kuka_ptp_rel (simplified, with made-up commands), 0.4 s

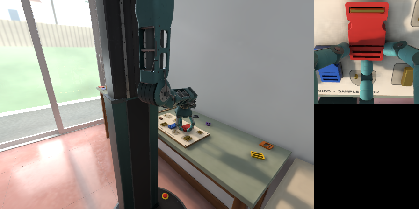R joints -103 -9 90 35 -54 119, -38 272 27, -2 4 -100, 86 -51 -4, 33, tips 0 -34 152, 30 17 152, -5 3 151. Torso joints 820. Base. Camera 458 -289 463, -74 56 -36, 60 80 0

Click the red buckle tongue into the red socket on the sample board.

PTP_REL {A1 0.52, A2 1.12, A3 -1.09, A4 0.18, A5 -0.37, A6 -0.45}
GRIP(18.0)
SET_index({index_x 0.9, index_y -0.1, index_z -0.1})
